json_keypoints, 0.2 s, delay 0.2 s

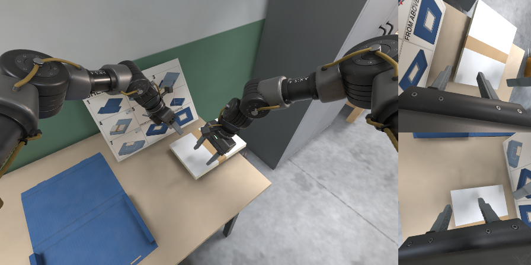R 539 -17 938, -8 49 -87, 74 61 28, 62. L 666 95 935, 3 -43 -90, -72 -63 28, 60. Base. Head 0 48. Camera 131 -1 1509, 67 0 -75, 0 -100 0
{"right": {"points": [548.7, -75.5, 1042.3, 508.6, -42.1, 926.8, 569.0, 8.2, 949.3]}, "left": {"points": [663.0, 145.8, 1043.6, 637.5, 69.3, 946.2, 694.9, 119.7, 924.1]}, "base": [0.0, 0.0, 0.000], "head": [-0.001, 0.839]}

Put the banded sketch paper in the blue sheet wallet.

{"right": {"points": [547.2, -73.4, 1043.2, 507.3, -40.2, 927.6, 567.7, 10.1, 950.1]}, "left": {"points": [661.8, 148.3, 1044.4, 636.6, 71.6, 947.1, 694.0, 122.1, 925.0]}, "base": [36.7, -2.1, -0.115]}
